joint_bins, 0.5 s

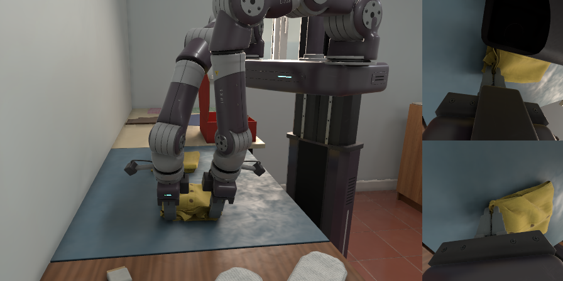R joints -30 95 3 44 -11 56 -109, 457 -5 18, -18 -30 -94, -52 -78 35, 7. L joints -10 75 14 96 -76 -22 56, 361 52 19, -7 -36 -93, -47 -81 35, 8. Torso joints 849. Base. Camera 832 661 403, -58 -77 -25, -80 60 1

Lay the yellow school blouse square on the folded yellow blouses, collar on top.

129 118 131 140 129 119 129 15 126 120 133 132 139 129 119 16 128 128 128 128
